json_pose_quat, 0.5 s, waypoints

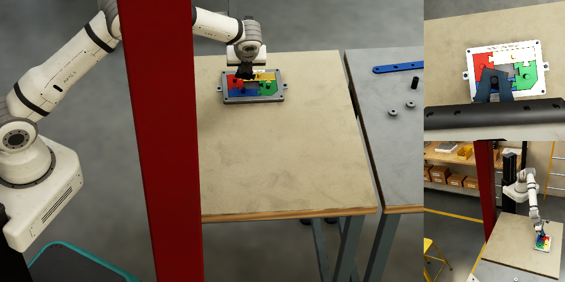R 663 -343 92, 35 22 -91, 51 -86 0, 12. Base. Camera -724 -1061 1517, 57 35 -75, 50 -86 -2
{"arm": {"position": [0.663, -0.343, 0.092], "rotation": [0.059, -0.942, -0.261, -0.202], "gripper": 0.012}, "base": [0.000, 0.000, 0.000]}

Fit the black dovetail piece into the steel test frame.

{"arm": {"position": [0.684, -0.358, 0.064], "rotation": [0.091, -0.888, -0.409, -0.188], "gripper": 0.000}, "base": [0.000, 0.000, 0.001]}
